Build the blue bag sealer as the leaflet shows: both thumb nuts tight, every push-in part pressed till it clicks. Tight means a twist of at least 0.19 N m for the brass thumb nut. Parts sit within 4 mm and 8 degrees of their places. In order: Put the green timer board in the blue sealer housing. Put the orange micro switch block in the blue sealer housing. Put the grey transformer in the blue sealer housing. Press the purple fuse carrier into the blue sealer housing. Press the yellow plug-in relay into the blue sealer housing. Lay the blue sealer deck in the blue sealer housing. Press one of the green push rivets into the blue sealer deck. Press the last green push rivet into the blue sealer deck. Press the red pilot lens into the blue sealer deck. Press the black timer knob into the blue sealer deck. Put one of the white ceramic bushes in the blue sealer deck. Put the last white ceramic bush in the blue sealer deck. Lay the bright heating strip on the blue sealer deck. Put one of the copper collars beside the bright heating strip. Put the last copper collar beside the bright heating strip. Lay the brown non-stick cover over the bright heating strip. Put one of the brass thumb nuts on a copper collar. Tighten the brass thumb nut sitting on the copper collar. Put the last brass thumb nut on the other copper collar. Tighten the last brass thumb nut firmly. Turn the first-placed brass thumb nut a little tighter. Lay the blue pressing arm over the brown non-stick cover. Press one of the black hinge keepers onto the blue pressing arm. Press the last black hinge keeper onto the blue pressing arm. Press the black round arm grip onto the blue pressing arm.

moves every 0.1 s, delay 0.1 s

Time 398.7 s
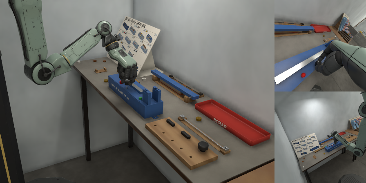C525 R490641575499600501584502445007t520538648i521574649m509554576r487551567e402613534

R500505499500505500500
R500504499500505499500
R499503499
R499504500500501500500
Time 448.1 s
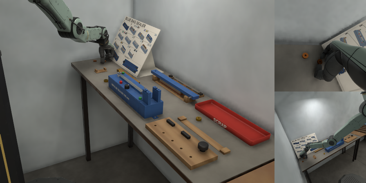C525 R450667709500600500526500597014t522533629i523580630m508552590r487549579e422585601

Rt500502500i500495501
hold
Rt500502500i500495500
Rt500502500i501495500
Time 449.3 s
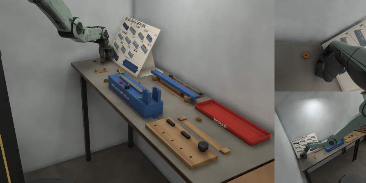C525 R450667709500600500526500597006t522537628i524572630m508553584r487549575e422585601

R500501499
R500500499
hold
R500499500
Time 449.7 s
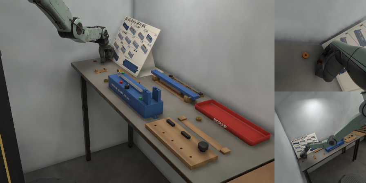C525 R450667709500600500526500597006t522538628i525572630m508553581r487550572e422585600

R500498500
R500498500
R500498500t500504499i500496499m500500499r500501499
R500497500m500501498r500501498
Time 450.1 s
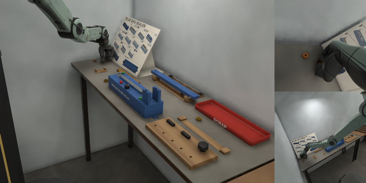C525 R450667709499600500526500597006t523538628i525572630m508553581r487550572e422585600

R500495500t500505499i500495499m500501497r500501497
R500492500t501506498i501495498m500501497r500501497
R500484499
R500476499i501494498m500500498r500501498
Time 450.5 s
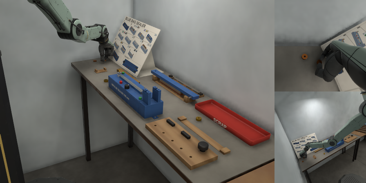C525 R450664709500600500526500597006t523538629i524571631m508554577r487551569e422586599

R502470496
R504470490
R510479476499502500500
R515488463499503501500
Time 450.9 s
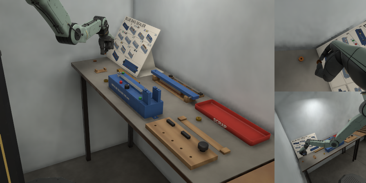C525 R451651706500600501526499596006t523538629i524571631m508554576r487552567e421590595

R518492454499503501500
R520492451499503500500
R520492451499504500500
R520493451499504501500
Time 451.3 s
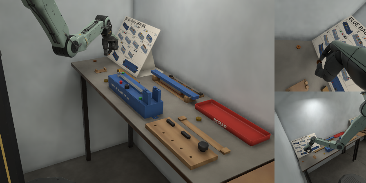C525 R459647686500600500531500595006t523538629i524571632m508554576r487552567e420600579

R520493451498503501500
R520492451498503500500
R520492450499504500500
R520493450498504501500
